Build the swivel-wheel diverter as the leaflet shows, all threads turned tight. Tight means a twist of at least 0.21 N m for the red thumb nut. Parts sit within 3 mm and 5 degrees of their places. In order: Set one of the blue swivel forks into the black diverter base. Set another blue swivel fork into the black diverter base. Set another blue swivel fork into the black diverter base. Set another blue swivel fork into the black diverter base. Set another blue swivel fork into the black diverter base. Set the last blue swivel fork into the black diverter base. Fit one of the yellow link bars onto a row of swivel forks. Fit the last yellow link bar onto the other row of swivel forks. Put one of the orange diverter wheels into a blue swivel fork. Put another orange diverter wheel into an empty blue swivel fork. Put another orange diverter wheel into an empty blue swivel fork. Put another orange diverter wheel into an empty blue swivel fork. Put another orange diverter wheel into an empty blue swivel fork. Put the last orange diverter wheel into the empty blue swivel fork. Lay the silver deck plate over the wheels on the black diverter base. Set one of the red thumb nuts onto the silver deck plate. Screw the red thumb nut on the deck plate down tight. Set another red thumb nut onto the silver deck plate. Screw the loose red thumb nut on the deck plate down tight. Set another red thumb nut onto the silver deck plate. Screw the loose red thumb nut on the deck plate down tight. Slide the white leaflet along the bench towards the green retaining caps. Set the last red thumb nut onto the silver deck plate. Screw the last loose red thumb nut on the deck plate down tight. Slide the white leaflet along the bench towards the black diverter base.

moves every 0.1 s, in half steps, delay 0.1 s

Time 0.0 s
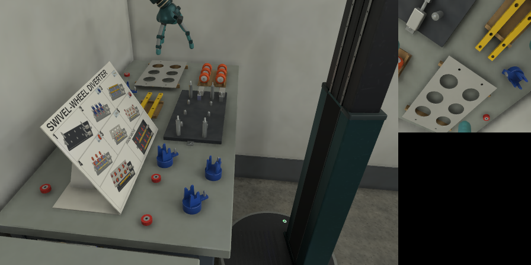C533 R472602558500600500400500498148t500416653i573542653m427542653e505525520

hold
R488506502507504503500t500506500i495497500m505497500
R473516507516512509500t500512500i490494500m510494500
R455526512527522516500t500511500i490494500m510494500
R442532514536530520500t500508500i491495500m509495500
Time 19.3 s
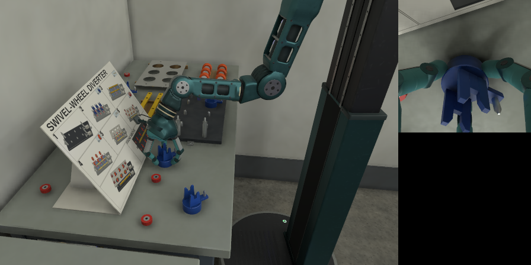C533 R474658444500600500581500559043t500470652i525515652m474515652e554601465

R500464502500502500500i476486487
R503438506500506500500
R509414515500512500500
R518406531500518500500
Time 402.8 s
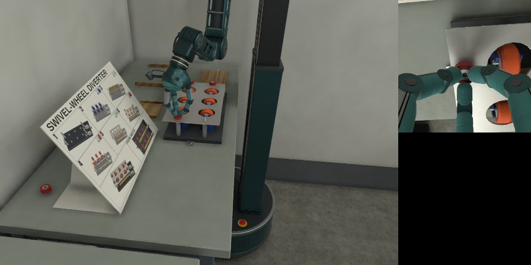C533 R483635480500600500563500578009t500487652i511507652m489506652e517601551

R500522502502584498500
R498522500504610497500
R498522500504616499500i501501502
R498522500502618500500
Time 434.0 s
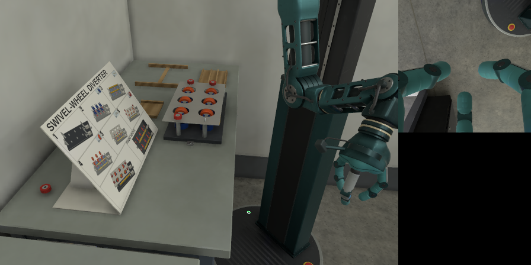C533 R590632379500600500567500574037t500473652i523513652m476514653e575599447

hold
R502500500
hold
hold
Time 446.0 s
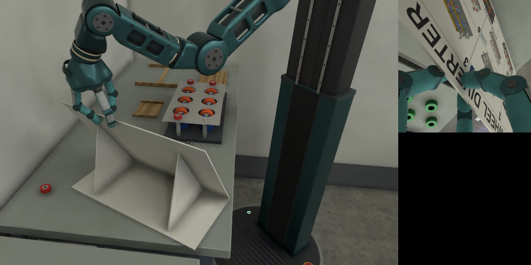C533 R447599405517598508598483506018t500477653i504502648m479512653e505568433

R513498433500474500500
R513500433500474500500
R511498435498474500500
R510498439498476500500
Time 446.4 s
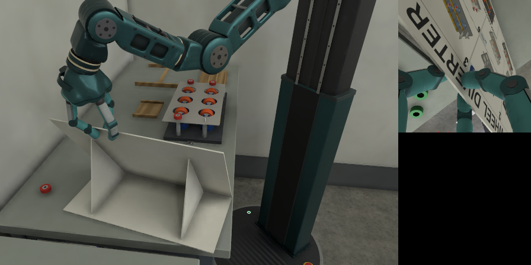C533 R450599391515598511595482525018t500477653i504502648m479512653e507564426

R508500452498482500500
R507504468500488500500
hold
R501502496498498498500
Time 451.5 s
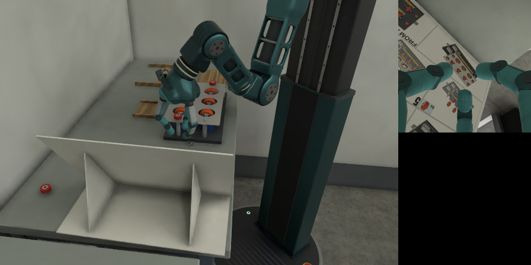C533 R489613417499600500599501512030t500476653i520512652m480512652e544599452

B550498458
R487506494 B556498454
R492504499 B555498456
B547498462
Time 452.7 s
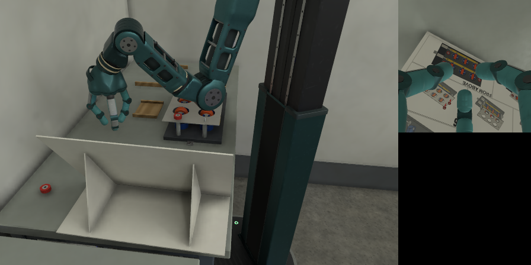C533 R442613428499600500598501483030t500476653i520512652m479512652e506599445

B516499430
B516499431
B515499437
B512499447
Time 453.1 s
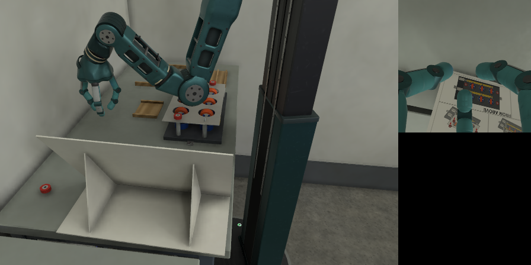C533 R430613449500600500593500463030t500476653i520512652m479512652e496599452

B509499461
B505499477
hold
R504498497
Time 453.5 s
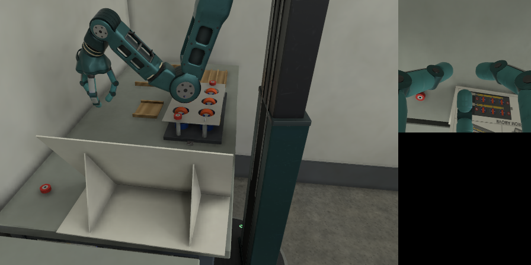C533 R426614460500600500589500454030t500476653i520512652m480512652e491599457

hold
hold
hold
hold
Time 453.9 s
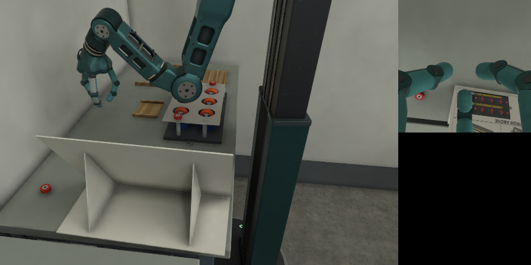C533 R426613459500600500589500454030t500476653i520512652m479512652e491599457

hold
hold
R489512482500498500500t500498500i502501500m498501500 B500500500
R473528460500494500500t500497500i503502500m497502500
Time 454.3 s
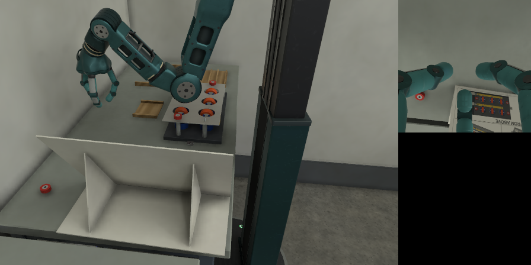C533 R426614459500600500589500454031t500476653i520512652m479512652e491599457

R459542440500490500500t500497500
R451552429500486500500
R446556424500482500500
R446556422498482500500
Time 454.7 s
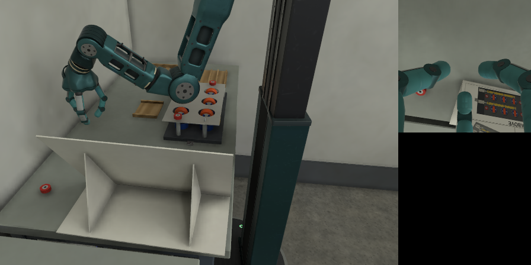C533 R417623446501600501592500462037t500473653i523513652m477513652e489598454

R448554422498482502500
R448556422498480502500
R446556422498480502500
R446556422498482502500
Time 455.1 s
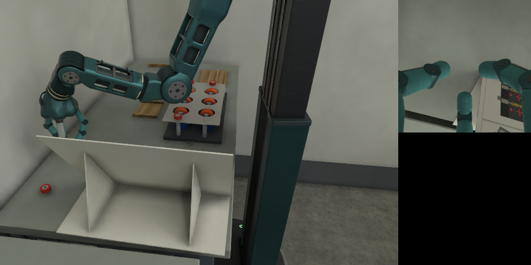C533 R406635430501600501597500475037t500473653i523513652m476514652e483595448

R446554424498482502500
R449552428498484500500
R460540442498490500500
R473528458498494502500
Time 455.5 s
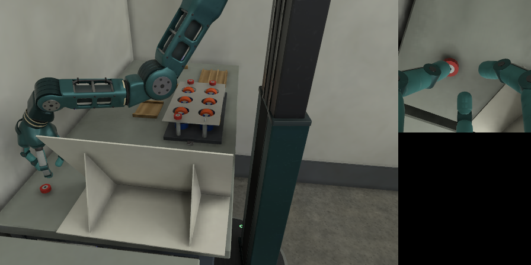C533 R395646414501600500599499487037t500473653i523513652m476514652e473589440

R484514480
hold
hold
R500500502500500500500
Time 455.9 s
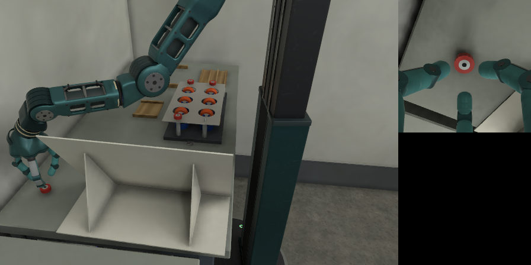C533 R392649410500600500599500489037t500473653i523513652m476514652e469585437

hold
hold
R500524500
R498548500
R498550502
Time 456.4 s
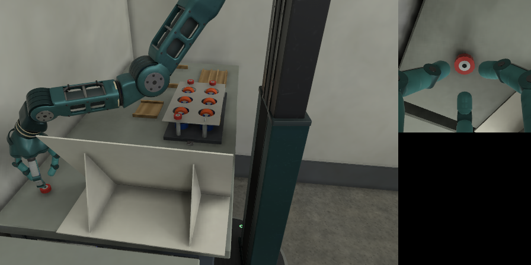C533 R392651410500600500599500489037t500473653i523513652m476514652e469585437

R498538502
R500520500
hold
hold
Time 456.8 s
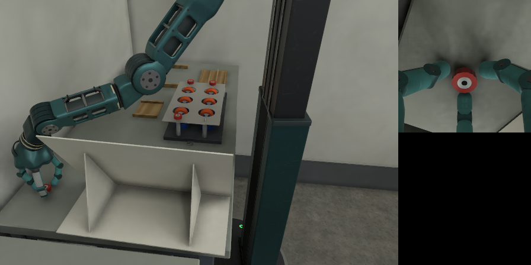C533 R392659411500600500599500489037t500473653i523513652m476514652e467583436

hold
hold
Rt500503500i498499500m502499500
Rt500505500i496498500m504498500
Rt500505500
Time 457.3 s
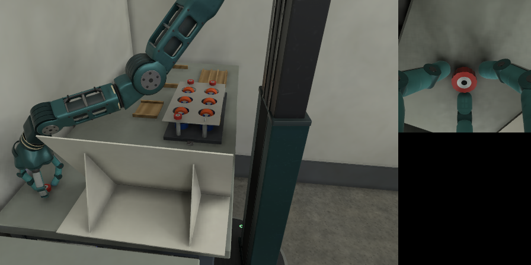C533 R392659410500600500599500489036t500473653i523513652m477513652e467583436

Rt500505500i496498500m504498500
Rt500505500i496498500m504498500
Rt500501500i499500500m501500500
Rt500506497i492496496m508495496
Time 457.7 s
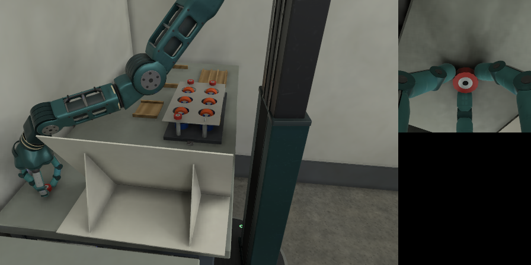C533 R392659410500600500599500489026t500480653i519511652m481511653e467583436

Rt500512494i485491492m516491492
Rt500516492i481489489m520489489
hold
Rt500514493
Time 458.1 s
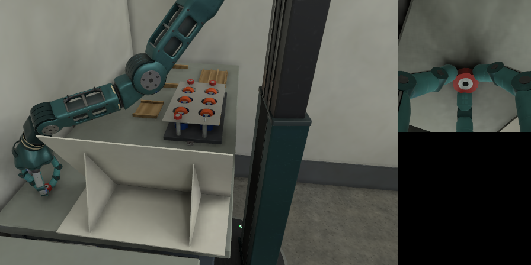C533 R392659410500600500599500489022t500482652i517510651m482510652e467583436

R500498500m519489489
R500494500
R500476500
R500452500
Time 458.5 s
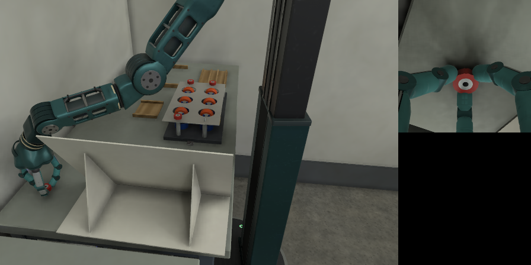C533 R392658410500600500599500489021t500482651i516509651m482510652e467583436

R504424501
R511406504
R522398508
R535398514
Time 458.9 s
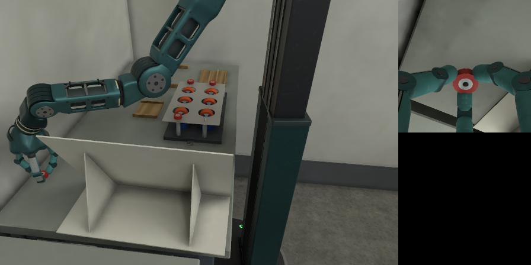C533 R393644411500600500599500489021t500482651i516509651m482510652e470586438

R552412521
R570430529
R587456534
R596480538
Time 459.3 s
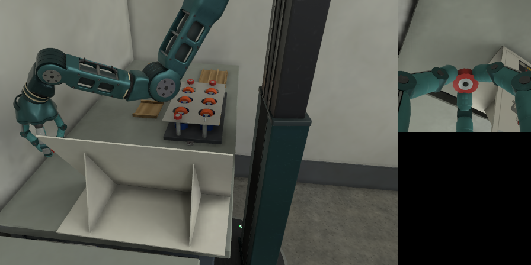C533 R403625415499600500599501489021t500482651i516509651m482510652e477591441

R598502540
R592516539
R566538527
R535550514
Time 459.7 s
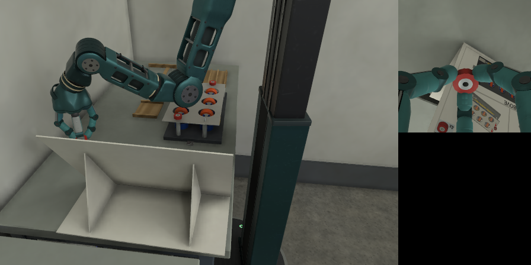C533 R423624423499600500599501489021t500482651i516509651m482510652e493599448

R511538504
hold
hold
R500500500
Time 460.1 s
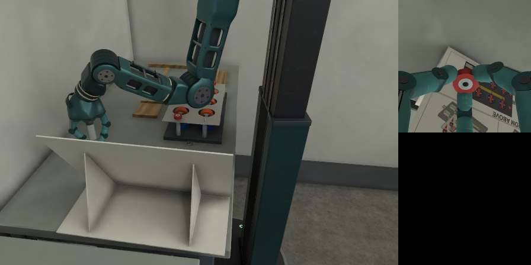C533 R428631425500600500599500489021t500482651i516509651m482510652e499601451

hold
B496500495
B488500487
Rt500513494i482491491 B478500476
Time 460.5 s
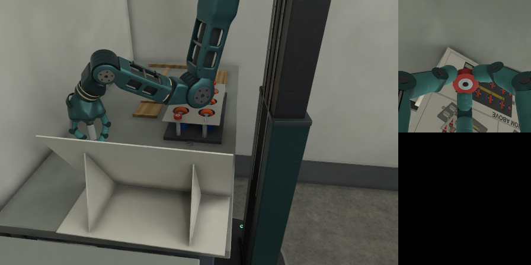C533 R428631425500600500599500488021t500482651i516509651m482510652e499601451

B469501465
R509496503i482491491 B461502455
Ri482491490 B454502447
B448503442
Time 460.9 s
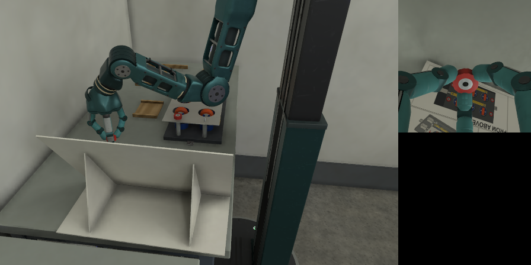C533 R439631437500600500597500477021t500482651i516509651m482510652e510601454

Ri482491490 B442504435
R500500500i482491490m520488488 B437504430
R502498500i482491490 B433505427
Ri482491490 B430505423
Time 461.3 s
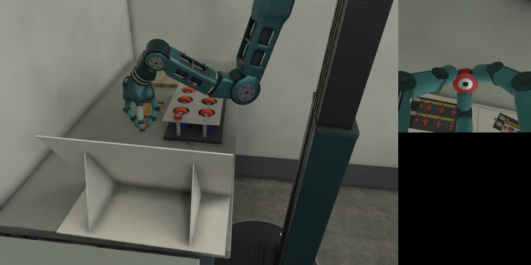C533 R461631454500600500591500459021t500482651i516509651m482510652e534601457

Ri482491490 B428505422
Ri482491490 B427505422
Ri482491490 B428506421
Ri482491490 B430506423
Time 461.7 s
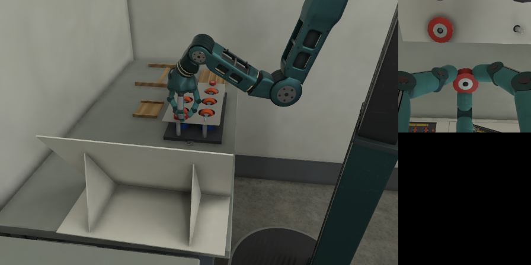C533 R493631469500600500579500439021t500482651i516509651m483510652e563601454

Ri482491490 B433505428
Ri482491490 B437505433
Ri482491490 B442504437
Ri482491490 B448504444
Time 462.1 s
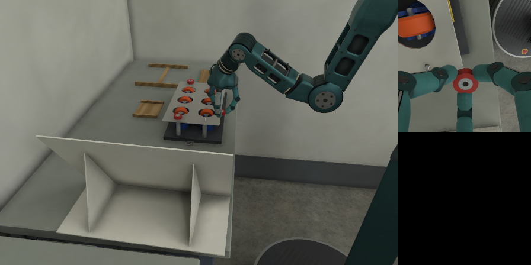C533 R524631475500600500564500423021t500482651i516509651m483510652e590601446

Ri482491490 B455503453
R496502501i482491490 B462502460
Ri482491490 B470502470
Ri482492490 B479501478
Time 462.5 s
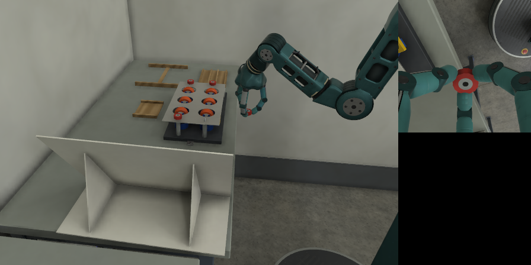C533 R544631475500600500553500415021t500482651i516509651m483510652e607601437

Ri482492490 B488501488
R496502501i482492490
Ri482492490
R496502503i482492490
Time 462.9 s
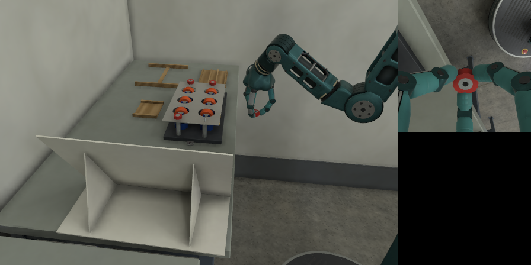C533 R548631474500600500551500414021t500482651i516509651m483510652e612601433

Ri482492490
Ri482492490
Ri482492490
Ri482492490
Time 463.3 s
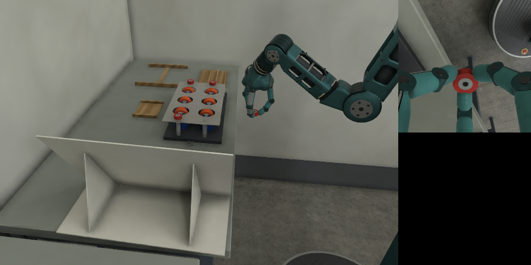C533 R548631474500600500550500414021t500482651i516509651m483510652e611601433

Ri482492490
Ri482492490
Ri482492490
R498500500i482492490
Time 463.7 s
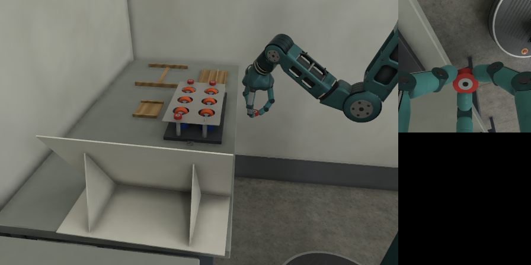C533 R548631475500600500550500413021t500482651i516509651m483510652e611601433

R480494501500496500500i482492490
R454490504500490500500i482492490
R422484505500482500500i482492490
R402482509500474500500i482492490
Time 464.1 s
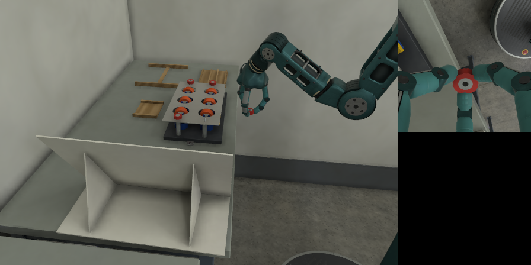C533 R542630475500600500554500416021t500482651i516509651m483510652e608599435

R390478509500470500500i482492490
R390478509500468502500i482492490
R396480508500470502500i482492490
R404486506500474502500i482492490
